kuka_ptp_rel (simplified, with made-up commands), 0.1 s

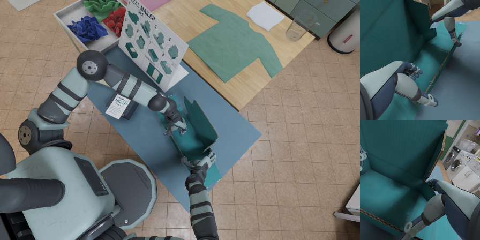R joints 127 32 19 121 6 26 -1, 500 -158 913, 5 47 -88, 97 -22 -6, 81, tips 13 -31 89, 18 111 90, 3 111 91, -11 111 88. L joints 121 10 52 94 38 -21 -20, 471 -5 963, -45 -3 -89, -82 41 40, 65, tips 12 5 105, 18 -73 106, 3 -73 105, -11 -74 102. Torso joints 745. Base. Camera 310 -179 1814, 25 23 -94, 79 -61 6

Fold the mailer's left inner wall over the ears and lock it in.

L: PTP_REL {A1 0.61, A2 1.92, A3 -0.85, A4 1.02, A5 -1.82, A6 0.69, A7 -3.79}
L: GRIP(54.7)
L: SET_index({index_x 0.0, index_y -2.0, index_z -0.1})
L: SET_middle({middle_x 0.0, middle_y -1.1, middle_z 0.0})
L: SET_ring({ring_x 0.0, ring_y -2.7, ring_z 0.0})
